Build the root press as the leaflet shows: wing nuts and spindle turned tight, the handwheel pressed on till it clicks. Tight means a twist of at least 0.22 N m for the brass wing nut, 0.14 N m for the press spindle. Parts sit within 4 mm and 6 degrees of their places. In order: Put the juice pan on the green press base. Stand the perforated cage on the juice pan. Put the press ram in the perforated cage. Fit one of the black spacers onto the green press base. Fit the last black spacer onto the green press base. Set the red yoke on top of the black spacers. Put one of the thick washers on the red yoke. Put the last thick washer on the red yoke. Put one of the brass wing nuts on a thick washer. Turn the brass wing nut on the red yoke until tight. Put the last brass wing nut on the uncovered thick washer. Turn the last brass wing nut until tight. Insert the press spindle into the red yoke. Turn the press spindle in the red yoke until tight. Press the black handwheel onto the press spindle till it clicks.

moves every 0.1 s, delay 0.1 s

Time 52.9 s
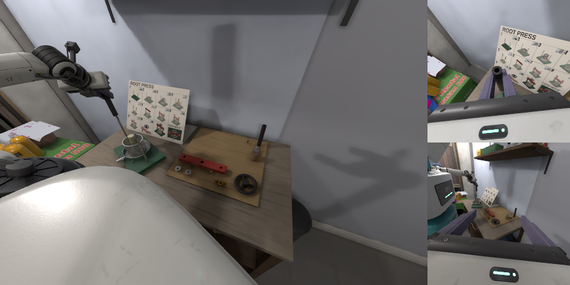C541 R605537234445518582584507555128e600581153 L386567400479565573596500528019e380519278 E543541

L500505500
L500505500
L500505500
L501505500
L500505499
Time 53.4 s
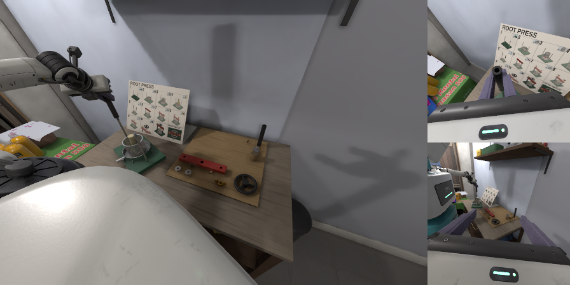C541 R605537234445518582584507555128e600581153 L386570400479564574596500528019e380520278 E543541

L500505499
L500504499
L500505500
L500505500
L500505500
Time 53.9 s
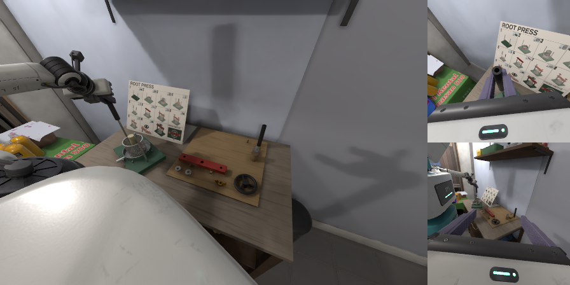C541 R605537234445518582584507555128e600581153 L386572400479564574596500528019e380520279 E543541

L500505499
L501505499
L501505499
L500506500
L500501500
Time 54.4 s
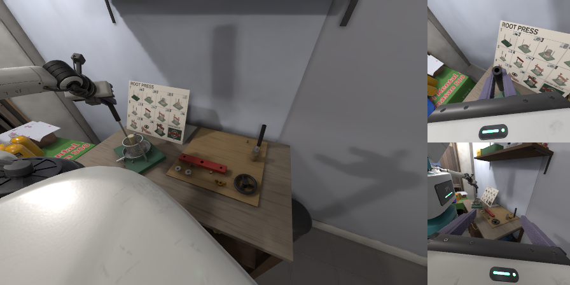C541 R605537234445518582584507555128e600581153 L386573400479564574596500528019e380521279 E543541

hold
hold
L500501500500500500500
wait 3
L500502501
L499502501
hold
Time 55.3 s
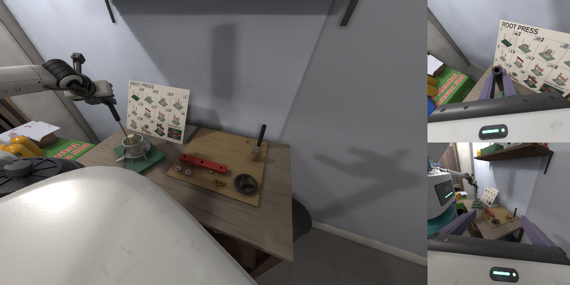C541 R605537234445518582584507555128e600581153 L386573400479564574596500528019e380521279 E543541

L498502499
hold
L499502498
L500502498499499500500
L501502498
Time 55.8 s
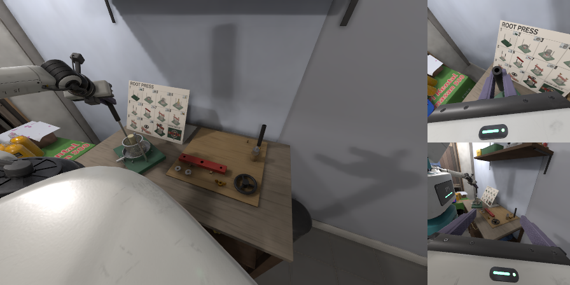C541 R605537234445518582584507555128e600581153 L386573400479564574596499528019e380521278 E543541

L502502499
L502502500
L502502501
L501502501
L500502501
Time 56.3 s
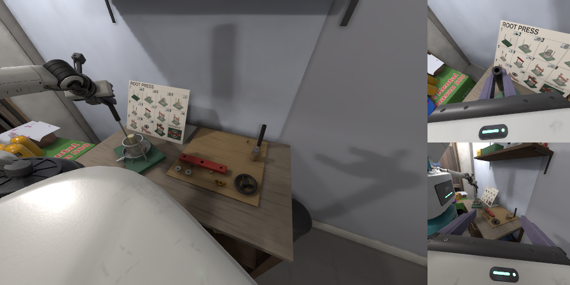C541 R605537234445518582584507555128e600581153 L386573400478564574596500529019e380521279 E543541

L500503500
L500504499
hold
hold
L500503501
